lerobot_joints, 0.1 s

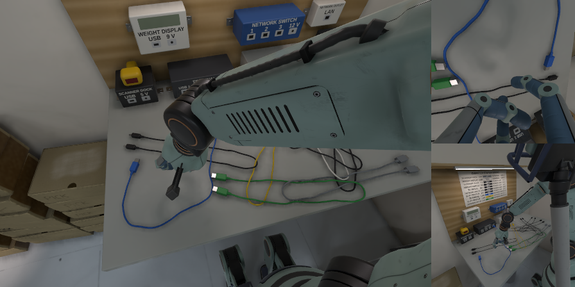R joints -34 -9 130 -11 30 7, 316 211 918, 27 19 -94, 79 52 33, 33, tips 0 28 102, 20 11 146, -20 11 147. Torso joints 133. Base. Head -15 56. Camera 55 191 1371, 54 -14 -83, -26 -97 0
{"j1.pos": -33.9, "j2.pos": -9.4, "j3.pos": 130.3, "j4.pos": -10.8, "j5.pos": 30.3, "j6.pos": 7.1, "grip.pos": 24, "thumb_x.pos": 0.0, "thumb_y.pos": 28.3, "thumb_z.pos": 102.4, "index_x.pos": 20.2, "index_y.pos": 10.9, "index_z.pos": 146.4, "middle_x.pos": -20.1, "middle_y.pos": 11.1, "middle_z.pos": 146.6, "t1.pos": 133.2, "forward.pos": 0.0, "left.pos": 0.0, "turn_left.pos": 0.0, "pan.pos": -14.9, "tilt.pos": 55.9}

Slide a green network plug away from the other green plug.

{"j1.pos": -24.3, "j2.pos": -12.7, "j3.pos": 133.7, "j4.pos": 10.4, "j5.pos": 30.7, "j6.pos": -31.9, "grip.pos": 24, "thumb_x.pos": 0.0, "thumb_y.pos": 28.2, "thumb_z.pos": 102.5, "index_x.pos": 20.4, "index_y.pos": 11.0, "index_z.pos": 146.1, "middle_x.pos": -20.1, "middle_y.pos": 10.8, "middle_z.pos": 146.8, "t1.pos": 133.2, "forward.pos": 0.1, "left.pos": 0.0, "turn_left.pos": 0.0, "pan.pos": -14.9, "tilt.pos": 55.9}
